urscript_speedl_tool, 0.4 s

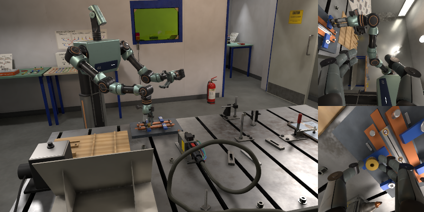R -95 640 1409, 0 100 0, 38 0 93, 33, tips 0 -25 145, 12 25 147, -12 25 147. L 0 413 1677, -66 4 -75, -8 -100 2, 64, tips 0 41 146, 12 -40 147, -12 -40 147. Base. Camera 707, -1 34 94, 100 4 0

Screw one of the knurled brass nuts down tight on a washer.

speedl(in_tool([-0.005, 0.000, 0.001, -0.01, -0.01, -1.11]), a=5) # right
rq_move(189) # right
set_thumb([0.000, 0.000, 0.000]) # right
set_index([0.000, 0.000, 0.000]) # right
set_middle([0.000, 0.000, 0.000]) # right
speedl(in_tool([0.000, 0.000, 0.000, 0.00, 0.00, 0.00]), a=5) # left
rq_move(126) # left
set_thumb([0.000, 0.000, 0.000]) # left
set_index([0.000, 0.000, 0.000]) # left
set_middle([0.000, 0.000, 0.000]) # left
set_base([0.000, 0.000, 0.000])
